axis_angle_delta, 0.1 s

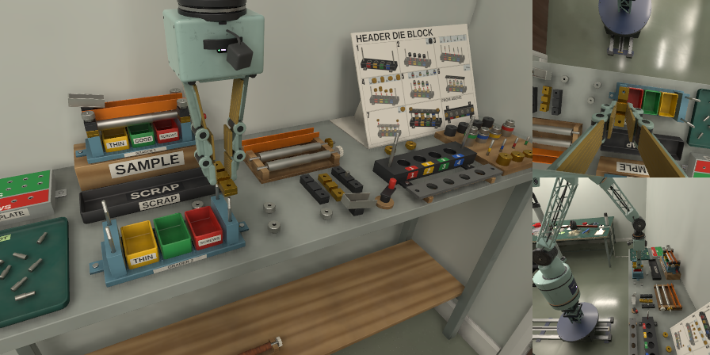R 737 64 144, 0 0 -100, 0 100 0, 21. Base. Camera 235 219 472, 75 -36 -56, -42 -91 3

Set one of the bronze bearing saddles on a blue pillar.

position: 0.0 0.0 -1.1; gripper: 1.2
base: 0.0 0.0 0.0
